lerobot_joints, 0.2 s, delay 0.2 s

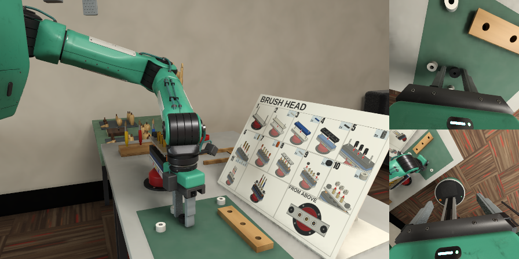R joints 98 38 -59 123 -63 115 -87, 396 -153 453, 0 0 -100, 0 -100 0, 110. L joints 71 25 -99 98 70 -76 111, 523 57 15, 0 0 -100, 56 -83 0, 41. Torso joints 685. Base. Camera 574 -592 381, -4 97 -24, 100 4 -1
{"right_j1.pos": 98.0, "right_j2.pos": 38.3, "right_j3.pos": -59.4, "right_j4.pos": 123.4, "right_j5.pos": -63.2, "right_j6.pos": 115.0, "right_j7.pos": -87.1, "right_grip.pos": 100, "left_j1.pos": 70.9, "left_j2.pos": 25.1, "left_j3.pos": -98.6, "left_j4.pos": 98.2, "left_j5.pos": 69.8, "left_j6.pos": -76.4, "left_j7.pos": 111.2, "left_grip.pos": 37, "t1.pos": 684.8, "forward.pos": 0.0, "left.pos": 0.0, "turn_left.pos": 0.0}

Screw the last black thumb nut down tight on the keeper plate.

{"right_j1.pos": 98.0, "right_j2.pos": 38.3, "right_j3.pos": -59.4, "right_j4.pos": 123.4, "right_j5.pos": -63.2, "right_j6.pos": 115.0, "right_j7.pos": -87.1, "right_grip.pos": 100, "left_j1.pos": 70.9, "left_j2.pos": 25.1, "left_j3.pos": -98.6, "left_j4.pos": 98.3, "left_j5.pos": 69.8, "left_j6.pos": -76.4, "left_j7.pos": 111.1, "left_grip.pos": 1, "t1.pos": 684.8, "forward.pos": 0.0, "left.pos": -0.1, "turn_left.pos": 0.0}
